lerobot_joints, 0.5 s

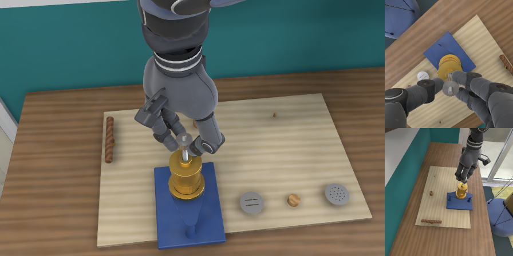R joints 131 22 -116 104 -72 33 143, 735 -50 1051, 0 -1 -100, 90 43 -1, 15, tips 0 -20 176, 15 14 177, -15 21 179. Torso joints 548. Camera 424 88 1551, 53 -26 -81, -46 -89 -1
{"j1.pos": 130.9, "j2.pos": 21.7, "j3.pos": -116.1, "j4.pos": 104.0, "j5.pos": -72.4, "j6.pos": 33.4, "j7.pos": 143.3, "grip.pos": 10, "thumb_x.pos": 0.0, "thumb_y.pos": -19.9, "thumb_z.pos": 176.1, "index_x.pos": 15.2, "index_y.pos": 13.7, "index_z.pos": 176.9, "middle_x.pos": -15.2, "middle_y.pos": 21.5, "middle_z.pos": 178.8, "t1.pos": 547.9}

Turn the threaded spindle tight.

{"j1.pos": 130.4, "j2.pos": 21.9, "j3.pos": -115.3, "j4.pos": 104.0, "j5.pos": -73.0, "j6.pos": 33.2, "j7.pos": 147.4, "grip.pos": 0, "thumb_x.pos": 0.0, "thumb_y.pos": -9.2, "thumb_z.pos": 172.1, "index_x.pos": 15.2, "index_y.pos": 14.8, "index_z.pos": 176.4, "middle_x.pos": -15.2, "middle_y.pos": 6.5, "middle_z.pos": 173.8, "t1.pos": 548.0}
